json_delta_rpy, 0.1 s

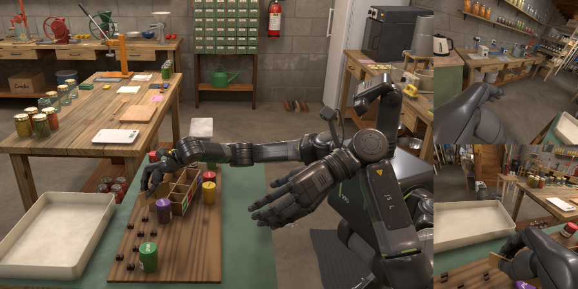R 658 -344 176, 42 18 -89, 45 -89 3, 0, tips 15 40 124, 24 54 125, 6 52 126, -10 43 56, -22 42 51. L 483 172 446, 57 -57 -59, -73 -68 -5, 96, tips 15 12 123, 21 -106 124, 4 -106 125, -13 -107 122, -28 -104 102. Base. Camera 789 739 871, -30 -85 -43, -94 33 0

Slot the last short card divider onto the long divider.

{"right": {"position": {"x": -9.7, "y": -14.8, "z": -1.5}, "rotation": {"roll": -0.1, "pitch": 0.3, "yaw": -3.8}}}
